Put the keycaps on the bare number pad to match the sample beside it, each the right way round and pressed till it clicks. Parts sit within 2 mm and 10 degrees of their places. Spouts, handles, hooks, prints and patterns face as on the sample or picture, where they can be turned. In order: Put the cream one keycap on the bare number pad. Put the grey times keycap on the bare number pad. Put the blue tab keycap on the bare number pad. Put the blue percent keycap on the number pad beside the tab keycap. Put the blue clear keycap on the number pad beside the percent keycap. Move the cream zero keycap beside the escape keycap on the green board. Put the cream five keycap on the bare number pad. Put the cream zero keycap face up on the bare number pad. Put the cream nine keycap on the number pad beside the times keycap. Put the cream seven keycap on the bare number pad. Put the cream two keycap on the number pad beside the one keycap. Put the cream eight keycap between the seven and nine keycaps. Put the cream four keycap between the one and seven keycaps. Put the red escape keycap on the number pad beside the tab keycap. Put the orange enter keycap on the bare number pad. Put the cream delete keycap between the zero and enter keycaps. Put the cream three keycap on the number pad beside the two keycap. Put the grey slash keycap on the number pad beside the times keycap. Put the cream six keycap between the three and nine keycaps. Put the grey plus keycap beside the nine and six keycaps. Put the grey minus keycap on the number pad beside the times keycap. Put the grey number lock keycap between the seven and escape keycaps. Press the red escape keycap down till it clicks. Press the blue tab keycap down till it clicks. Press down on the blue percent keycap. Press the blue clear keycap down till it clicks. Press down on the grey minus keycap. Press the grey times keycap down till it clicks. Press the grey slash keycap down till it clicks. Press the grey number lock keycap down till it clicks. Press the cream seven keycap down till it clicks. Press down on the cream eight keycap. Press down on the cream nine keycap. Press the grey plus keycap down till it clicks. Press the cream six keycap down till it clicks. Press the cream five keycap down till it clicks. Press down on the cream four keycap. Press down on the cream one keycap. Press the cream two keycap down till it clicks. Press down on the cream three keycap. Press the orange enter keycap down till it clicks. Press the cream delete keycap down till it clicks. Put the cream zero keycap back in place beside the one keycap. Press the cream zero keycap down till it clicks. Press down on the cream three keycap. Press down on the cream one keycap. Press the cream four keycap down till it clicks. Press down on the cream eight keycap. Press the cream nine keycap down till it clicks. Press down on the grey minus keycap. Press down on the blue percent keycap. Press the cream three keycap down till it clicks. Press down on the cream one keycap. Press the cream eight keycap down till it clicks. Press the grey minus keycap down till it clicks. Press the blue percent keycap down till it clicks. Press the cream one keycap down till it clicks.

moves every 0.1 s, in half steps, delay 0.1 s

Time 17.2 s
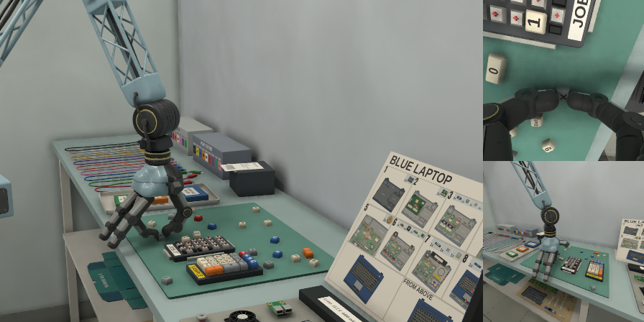C514 R453636625500600500413500451008t500482659i530624657m500514661r470624657e397467645

R500490500500498500500i500493506r500493506
R504478498500490500500t500503498i500493506m500496498r500493506
R507470495500480500500
R515466492500462500500i500495503r500495503
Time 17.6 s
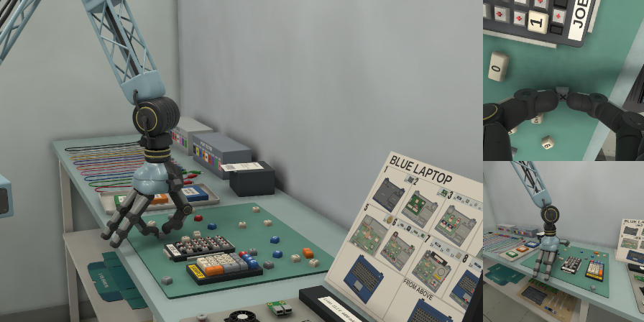C514 R453632625500600500417500445008t500482658i530618663m500513660r470618663e394465644

R521466490500446500500
R528472485502428500500t500503499i500495503r500495503
R532480482502414502500
R536490480500406502500
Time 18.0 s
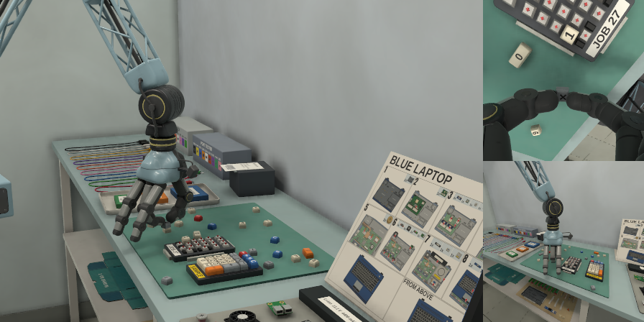C514 R459626622500600501453500412008t500482658i530612666m500513660r470612666e393463637

R538496480500402500500
R536500480502402500500
R536500480502402500500
R536500480502402500500
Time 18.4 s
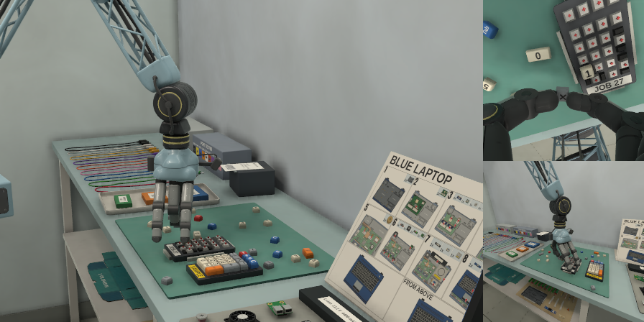C514 R466626618499600500514500401008t500482659i530612667m500513660r470612667e398464628

R538500480502402500500
R536500480502406500500
R532500482502416498500e515508452
R526500485502426498500e512508466
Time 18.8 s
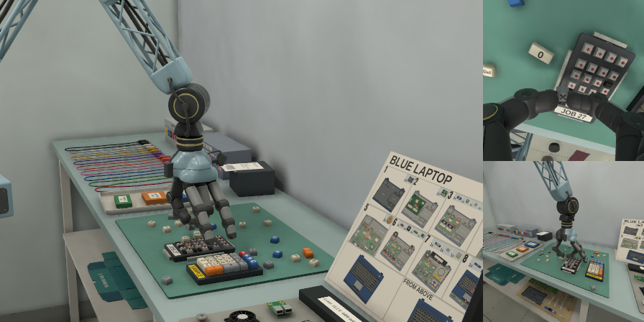C514 R473626614499600500574501433008t500482659i530612667m500513660r470612667e402466619

R524500485500430500500e514508484
R527500487500430500500e516510498
R527498487500432500500e514510498
R526500485502432500500e514510498
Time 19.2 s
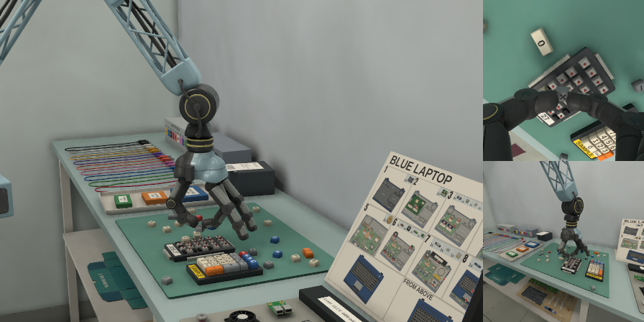C514 R479626611499600500598500479008t500482659i530612667m500513660r470612667e405468617

R527504487502430500500e516512502
R523508487500436500500e518512502
R519510490500452498500e517512504
R511510493500470498500e513510505
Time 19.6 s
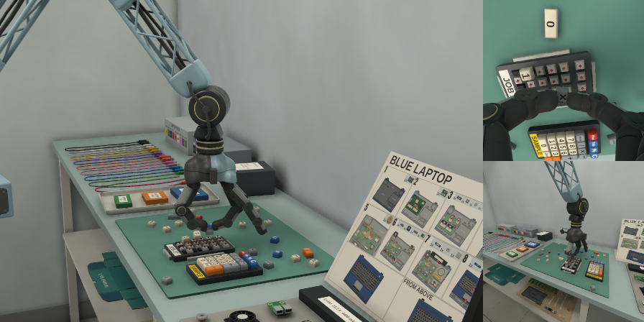C514 R484626608499600500596501526008t500482659i530612667m500513660r470612667e409471617

R506510497500484500500
R502506500
hold
R500500500500500498500
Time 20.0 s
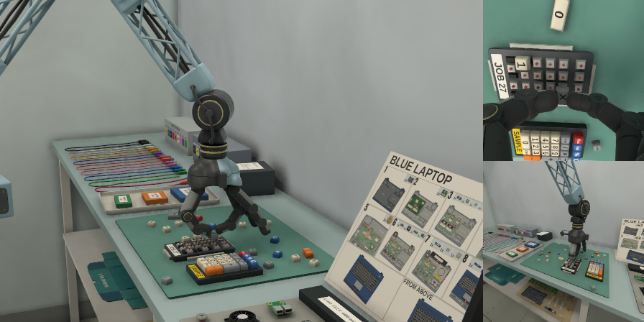C514 R485628607500600500593500536008t500482659i530612667m500513660r470612667e410472617

hold
hold
R500506500
R498514500
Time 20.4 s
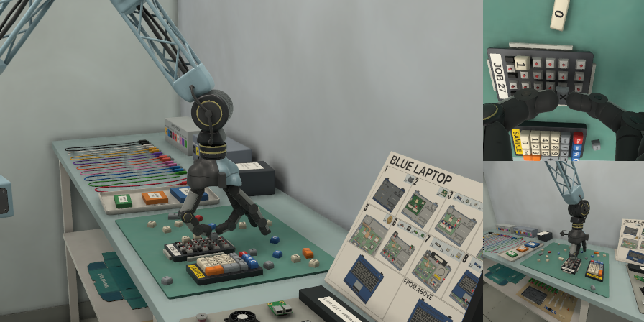C514 R485629607500600500593500536008t500482659i530612667m500513660r470612667e410472617

R498516500
R500514500
hold
hold
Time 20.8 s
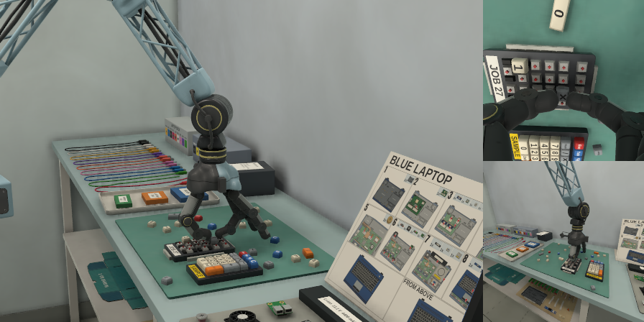C514 R485631607500600500593500536008t500482659i530612667m500513660r470612667e412473617

R500500500
hold
R500500500500498502500t500502499i500499501m500497499r500499501
Rt500501500m500499500
R500500500500500500500t500499500i500500499m500501500r500501500
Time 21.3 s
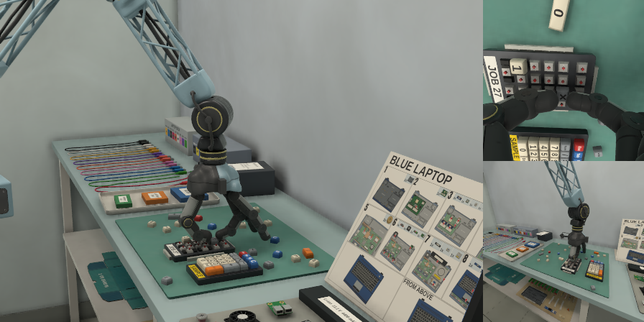C514 R485631607500600500593501537008t500482659i530611667m500514661r470611667e412473617

Ri500500499r500500499
Rt500498500i500501499m500502500
Rt500496500i500506496m500505500r500506496
Rt500494500i500507496m500507500r500509494
